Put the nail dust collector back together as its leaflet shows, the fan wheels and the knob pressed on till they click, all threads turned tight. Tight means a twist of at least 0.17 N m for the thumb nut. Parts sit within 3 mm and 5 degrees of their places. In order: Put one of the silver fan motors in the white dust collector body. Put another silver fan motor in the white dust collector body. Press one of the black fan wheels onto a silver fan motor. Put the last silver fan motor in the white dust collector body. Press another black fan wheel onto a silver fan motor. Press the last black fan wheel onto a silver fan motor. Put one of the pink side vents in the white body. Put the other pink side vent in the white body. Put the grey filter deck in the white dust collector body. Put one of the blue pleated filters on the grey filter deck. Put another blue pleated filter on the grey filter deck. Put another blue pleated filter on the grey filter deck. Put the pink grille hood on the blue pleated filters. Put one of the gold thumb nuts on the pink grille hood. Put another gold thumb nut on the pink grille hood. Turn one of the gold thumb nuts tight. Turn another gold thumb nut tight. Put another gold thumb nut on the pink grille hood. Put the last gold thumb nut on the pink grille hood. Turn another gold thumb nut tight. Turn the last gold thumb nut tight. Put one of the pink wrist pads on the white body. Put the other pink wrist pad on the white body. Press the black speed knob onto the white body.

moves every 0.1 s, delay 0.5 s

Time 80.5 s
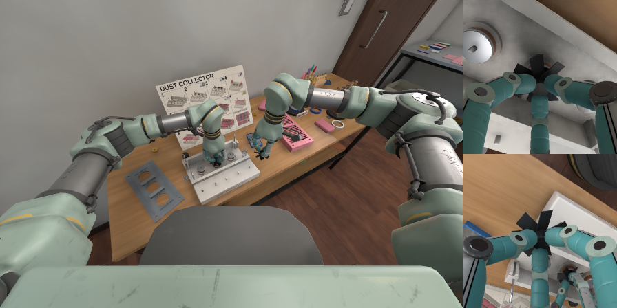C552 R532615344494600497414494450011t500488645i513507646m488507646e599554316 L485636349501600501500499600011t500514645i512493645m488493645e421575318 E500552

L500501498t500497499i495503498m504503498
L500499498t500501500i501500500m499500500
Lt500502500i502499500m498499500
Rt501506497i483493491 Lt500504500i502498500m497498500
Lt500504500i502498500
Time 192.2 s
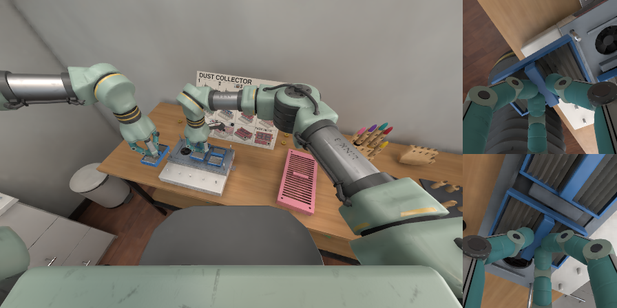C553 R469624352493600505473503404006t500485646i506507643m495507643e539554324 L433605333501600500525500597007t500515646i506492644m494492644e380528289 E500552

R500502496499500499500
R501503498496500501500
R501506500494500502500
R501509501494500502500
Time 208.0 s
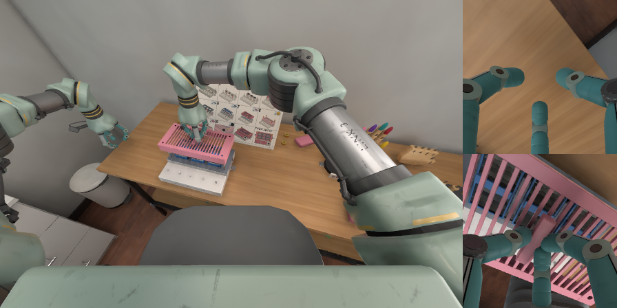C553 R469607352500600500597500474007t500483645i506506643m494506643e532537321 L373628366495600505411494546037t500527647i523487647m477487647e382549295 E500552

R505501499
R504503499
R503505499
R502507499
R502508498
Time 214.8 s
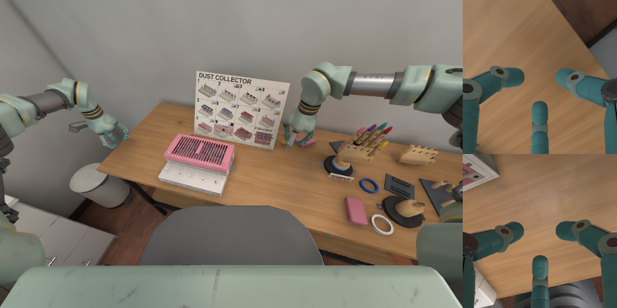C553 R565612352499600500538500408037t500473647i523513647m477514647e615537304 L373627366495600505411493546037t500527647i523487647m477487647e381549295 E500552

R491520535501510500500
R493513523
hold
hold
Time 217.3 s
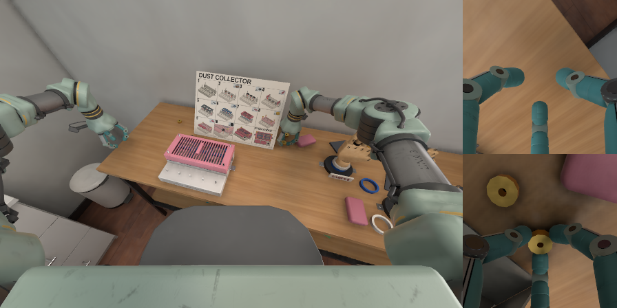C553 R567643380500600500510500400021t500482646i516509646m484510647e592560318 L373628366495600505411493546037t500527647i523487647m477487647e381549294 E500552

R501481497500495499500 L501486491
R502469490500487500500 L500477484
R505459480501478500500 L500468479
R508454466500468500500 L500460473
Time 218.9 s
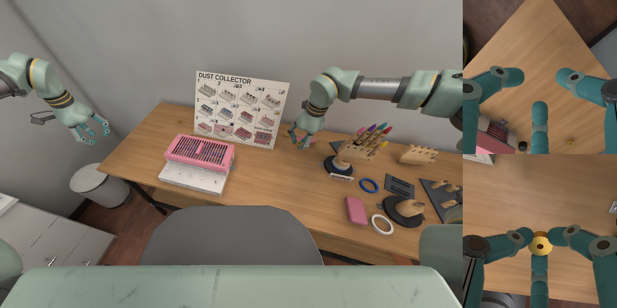C553 R567613350501600500590500457018t500484646i514509645m484509646e616536302 L372605351495600505411493546037t500527647i523487647m477487647e370536278 E500552

R445505478500464501500
R457504482500473501500
R469503487500481501500
R482501491500489500500
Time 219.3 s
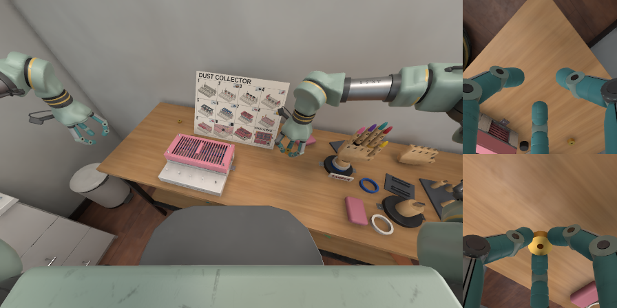C553 R550613340501600500600499506018t500484646i515509646m484509646e609533307 L372605351495600505412493547037t500527647i523487647m477487647e370536278 E500552

R491500495
hold
R500499498500499501500
hold
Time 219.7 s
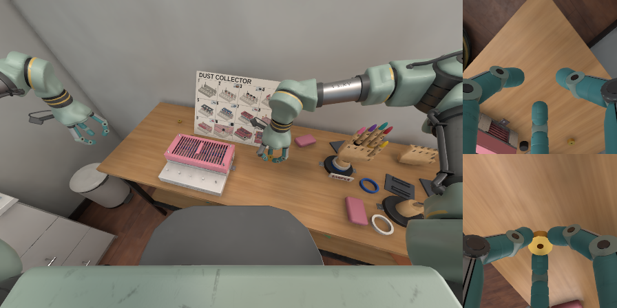C553 R535615334501600500592499538018t500484646i515509646m484509646e599533314 L372605351495600505412493547037t500527647i523487647m477487647e371535278 E500552

R501499499
hold
hold
B499494495
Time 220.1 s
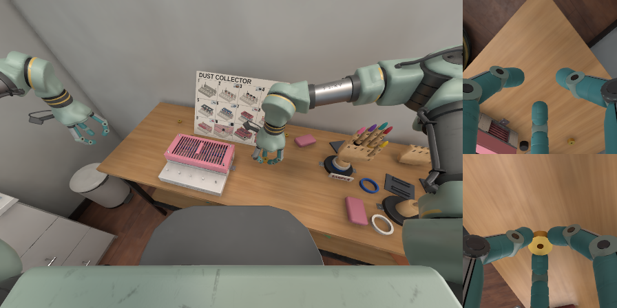C553 R533615333501600500590499543018t500484646i515509646m484509646e597533315 L373605351495600505412493547037t500527647i523487647m477487647e370535278 E500552

Ri492496497m511492494 B498484485
B497472473
B495460463
B494450453
B492441445
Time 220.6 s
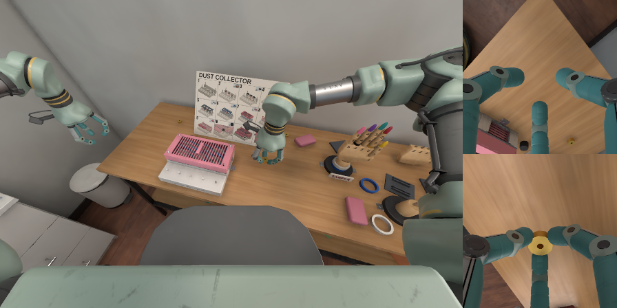C553 R533615333500600500590500543018t500484646i515509646m484509646e598533314 L372605351495600505412493547037t500527647i523487647m477487647e371535278 E500552

B491435439
B489431435
B489429433
B489429433
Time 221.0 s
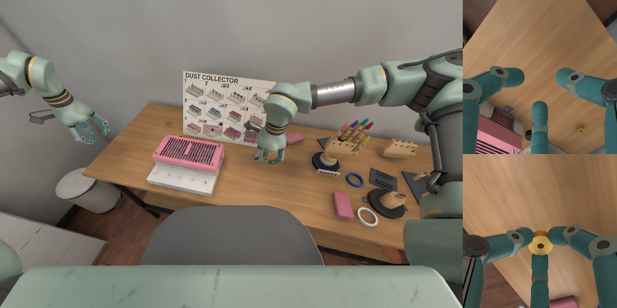C553 R534615333500600500590500543019t500484646i515509646m484509646e605533312 L374605351496600505412494547037t500527647i523487647m477487647e376535280 E500552

B490431435
B490436439
B491442445
R498498498500500499500 B493450453
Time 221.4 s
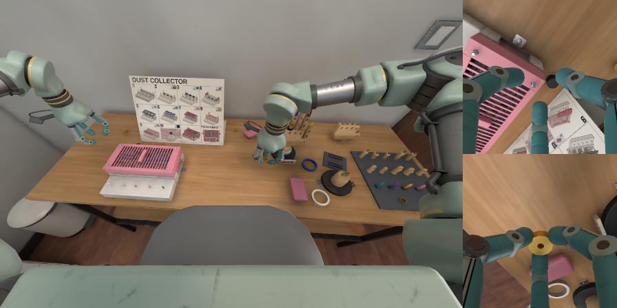C553 R533615333500600500590500543019t500484646i515509646m484509646e603533311 L373605351495600505412493547037t500527647i523487647m477487647e375535280 E500552

B495460462
B497472473
B498484484
B501493492
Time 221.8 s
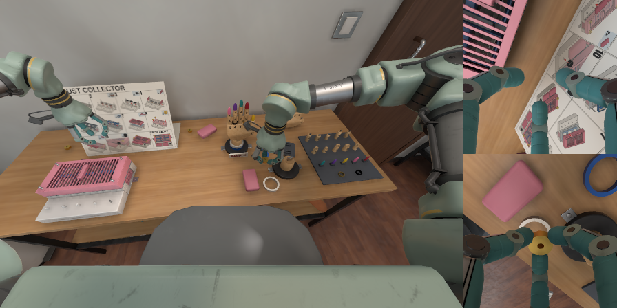C553 R532615333500600500590500543019t500484646i515509646m484509646e600533312 L372604351495600505412493547037t500527647i523487647m477487647e373535279 E500552

B505492491
B512484483
B518473471
B525463460
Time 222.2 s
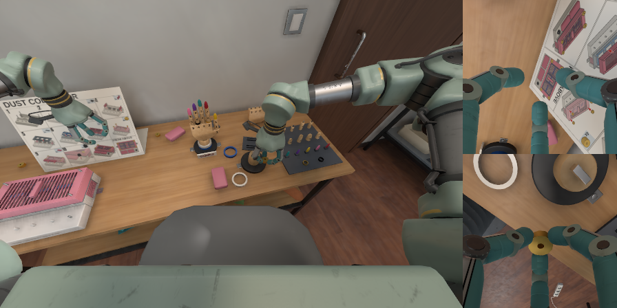C553 R532615333500600500590500543019t500484646i515509646m484509646e595533315 L371604351495600505412493547037t500527647i523487647m477487647e369536279 E500552

B530454451
B534448444
B536443439
B538441435
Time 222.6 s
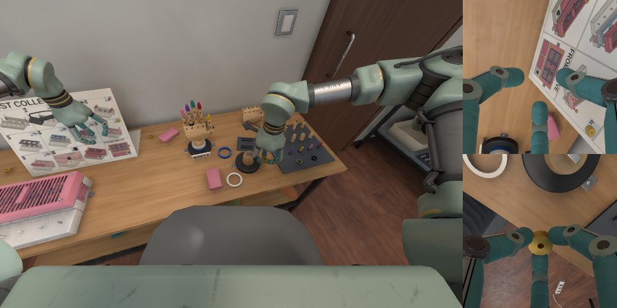C552 R534614334502600500590498543019t500484646i515509646m484509646e602533316 L373606352496600506412494547037t500527647i523487647m477487647e376536283 E500552

B538439434
B538440434
B537441437
B535446441
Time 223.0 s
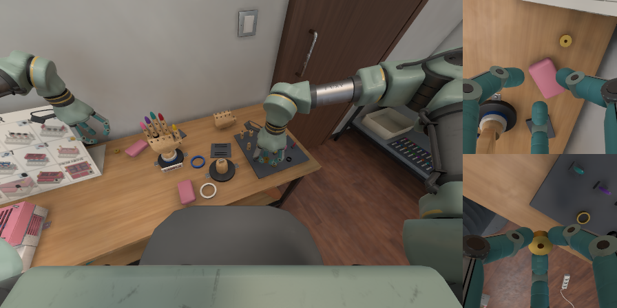C553 R533615333501600500590500543019t500484646i515509646m484509646e602533314 L373605352495600505412493547037t500527647i523487647m477487647e375535283 E500552

B531452448
Rt499508496m512492493 B526460456
B520469466
B514479476
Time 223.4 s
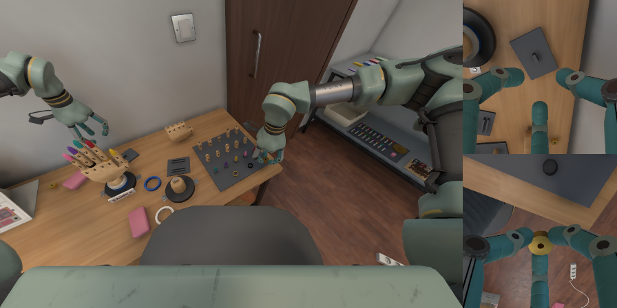C553 R533615333501600500590499543019t500484646i515509646m484509646e602533314 L373605351495600505412493547037t500527647i523487647m477487647e375535282 E500552

B508489487
hold
hold
L499500499500500500500
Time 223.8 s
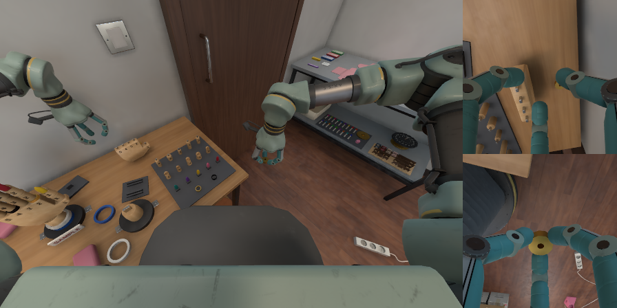C553 R532615332500600500590500543018t500484646i515509646m484509646e598533313 L372604350495600505412493547037t500527647i523487647m477487647e371535278 E500552

hold
L503498500
hold
hold
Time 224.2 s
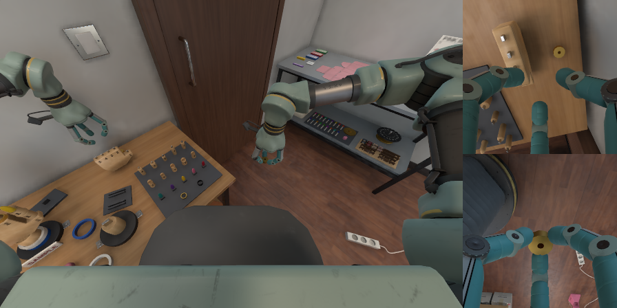C553 R532615332500600500590500543018t500484646i515509646m484509646e595533314 L372604351495600505412493547037t500527647i523487647m477487647e369535277 E500552

L500498498
hold
hold
hold
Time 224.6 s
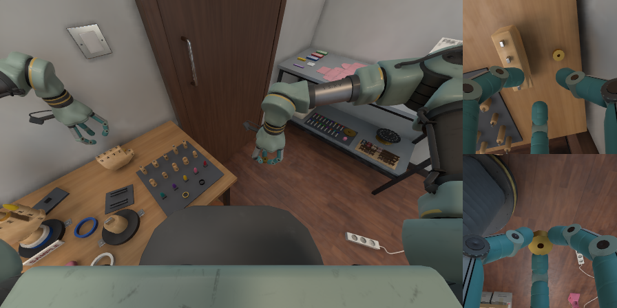C553 R533615333501600500590499543018t500484646i515509646m484509646e597533315 L373605351495600505412493547037t500527647i523487647m477487647e371535278 E500552

hold
L500492505
L499487512
L497483522
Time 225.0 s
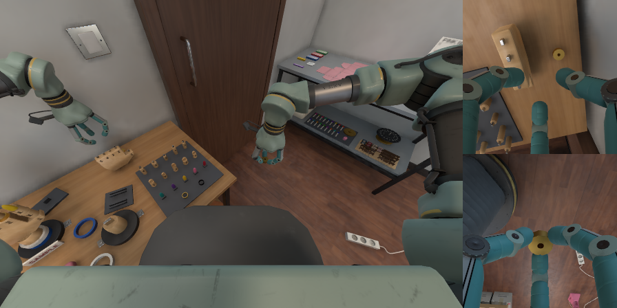C553 R533615333501600500590499543018t500484646i515509646m484509646e597533315 L372605351495600505412493547037t500527647i523487647m477487647e371535278 E500552

L496485529
L496498530
L496515526
L498536518
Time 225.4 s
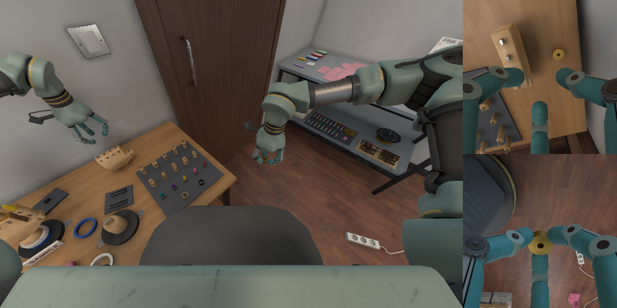C553 R533615333501600500590499543018t500484646i515509646m484509646e597533315 L372604352495600505412493547037t500527647i523487647m477487647e371535279 E500552

L499552511
L500559505
L500558501
L501546499
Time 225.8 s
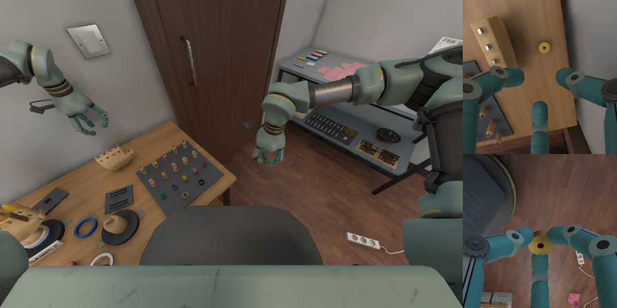C553 R533615333501600500590499543018t500484646i515509646m484509646e596533315 L371602361495600505412494547037t500527647i523487647m477487647e377535288 E500552

L501534498
L502519498
L501509498500499500500
hold
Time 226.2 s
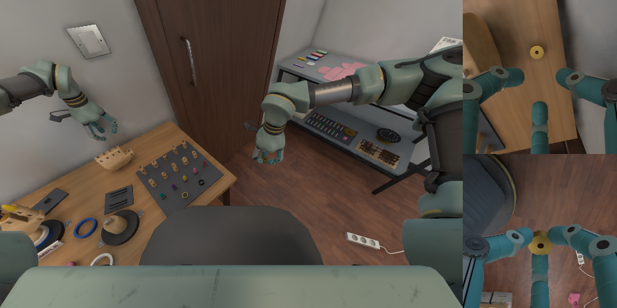C553 R533615333501600500590499543018t500484646i515509646m484509646e596533315 L370618364495600504412494547037t500527647i523487647m477487647e379544292 E500552

hold
hold
hold
L501504499
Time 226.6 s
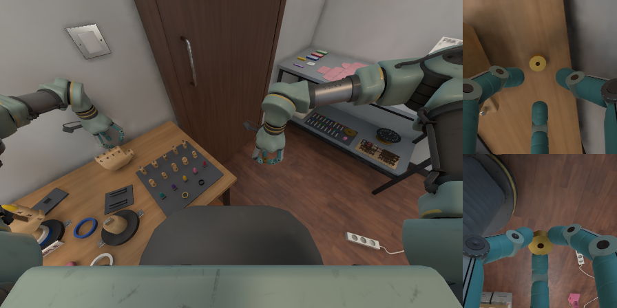C553 R533615333501600500590499543018t500484646i515509646m484509646e597533315 L370627364495600505412493547037t500527647i523487647m477487647e380549293 E500552

L501511499
L501521500
L501528500
L501531500
L501530499
L501524499
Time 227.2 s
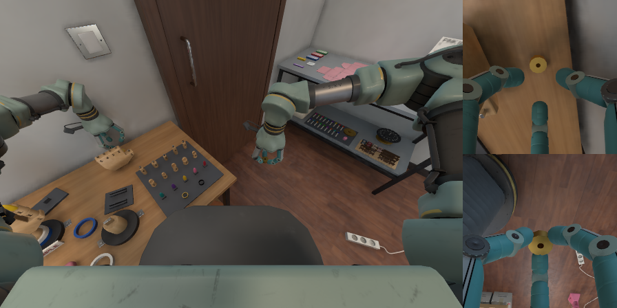C553 R533615333501600500590499543018t500484646i515509646m484509646e596533315 L370628364495600504411494546037t500527647i523487647m477487647e380549293 E500552

L501518498t500495500i496502500m504502500
L501511498t500494500i495503500m509505500
Lt500494500i495503500m504503500
Lt500494500i495503500m505503500
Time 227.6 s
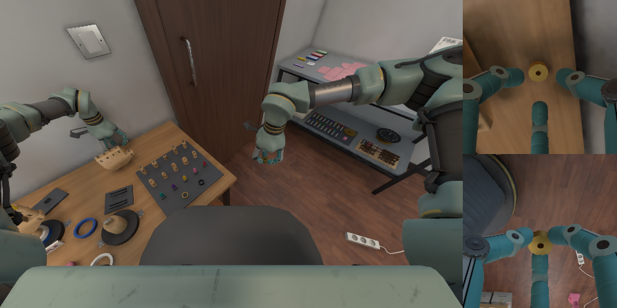C553 R533615333501600500590499543018t500484646i515509646m484509646e596533315 L370636364495600504411494546037t500527647i523487647m477487647e382555295 E500552

L501499499t500497500m501501500
Lt500495498i494503497m507504497
Lt500492496i490506494m511506494
Lt500491495i489506493m513507493
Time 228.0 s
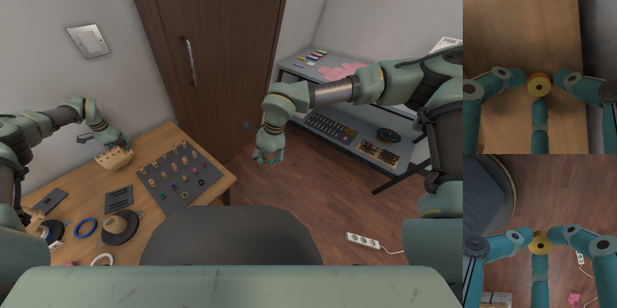C553 R533615333501600500590499543018t500484646i515509646m484509646e596533315 L370643364495600504411494546027t500522647i520489647m482490647e383558296 E500552

Lt500492496i489506494
R500499499500499500500 L501496498
R499498502500495500500 L501489498m511506495
R497498505500489500500t499508496i491497495 L501479498t500493497i490506495
